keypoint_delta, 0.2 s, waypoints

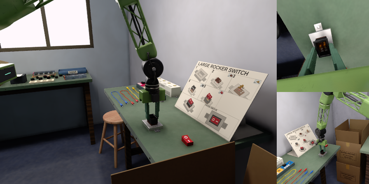R 57 380 807, 0 100 0, 94 0 34, 37. Base. Camera 422, -1 30 96, 100 2 0

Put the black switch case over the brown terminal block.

R500500500490500497510500504 B500500500
